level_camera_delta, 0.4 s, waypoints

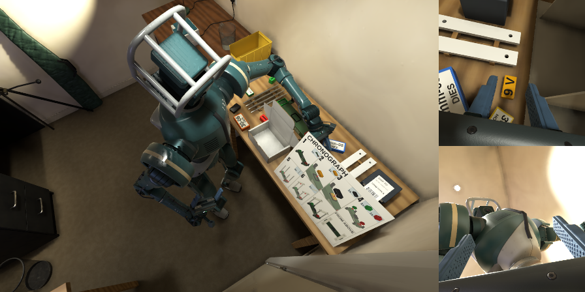R -161 896 248, 46 -82 34, 74 57 36, 110. L 391 974 464, 37 70 -60, -86 2 -51, 41. Base. Camera 1896, -12 87 47, 99 13 0

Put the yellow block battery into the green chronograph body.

R500500500 L511578477498500502500 B500500500
